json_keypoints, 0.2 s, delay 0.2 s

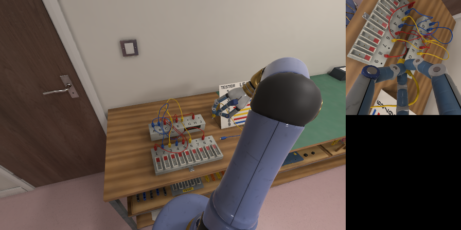R 447 -185 1048, 24 55 -80, 96 -2 27, 2, tips 0 -3 142, 11 4 145, -11 4 145. Base. Head -15 44. Camera 19 130 1509, 70 -19 -69, -26 -97 0
{"arm": {"points": [418.7, -250.8, 1143.8, 436.4, -184.6, 1044.6, 457.6, -185.1, 1050.6], "thumb": [0.0, -3.4, 141.7], "index": [11.1, 3.7, 144.6], "middle": [-11.3, 3.9, 144.9]}, "base": [0.0, 0.0, 0.000], "head": [-0.263, 0.765]}

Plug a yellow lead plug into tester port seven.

{"arm": {"points": [425.1, -213.4, 1100.3, 445.8, -158.7, 994.1, 473.4, -147.6, 1010.6], "thumb": [0.0, 5.0, 136.5], "index": [-18.9, -6.4, 122.6], "middle": [19.1, -5.9, 122.4]}, "base": [-0.1, -0.2, 0.000]}
